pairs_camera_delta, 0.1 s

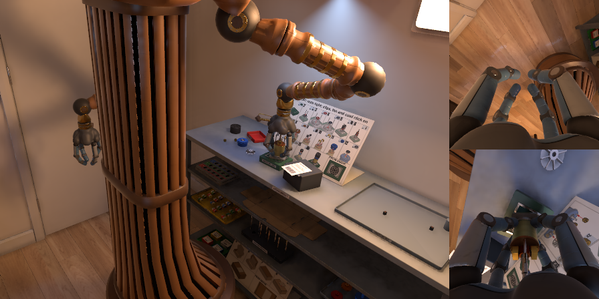R 245 9 1611, -5 89 46, 89 -17 43, 42, tips 0 -30 177, 31 1 177, -1 31 177, -30 -1 176. L -675 54 1766, -6 89 45, 63 -32 71, 30, tips 0 25 179, 24 0 179, 0 -25 179, -25 0 179. Base. Camera 1589, 5 -89 -45

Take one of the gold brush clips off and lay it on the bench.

R: position x=-3 y=+3 z=+1 rotation rx=+0.1 ry=-3.6 rz=-1.3 grip=-15 thumb thumb_x=+0 thumb_y=+11 thumb_z=-5 index index_x=-17 index_y=-1 index_z=-8 middle middle_x=+2 middle_y=-18 middle_z=-8 ring ring_x=+17 ring_y=+0 ring_z=-8 | L: position x=+0 y=+0 z=+0 grip=+1 thumb thumb_x=+0 thumb_y=+0 thumb_z=+1 index index_x=+0 index_y=+0 index_z=+0 middle middle_x=+0 middle_y=+0 middle_z=+0 ring ring_x=+0 ring_y=+0 ring_z=+0 | base forward=+0 left=+0 turn_left=+0.0
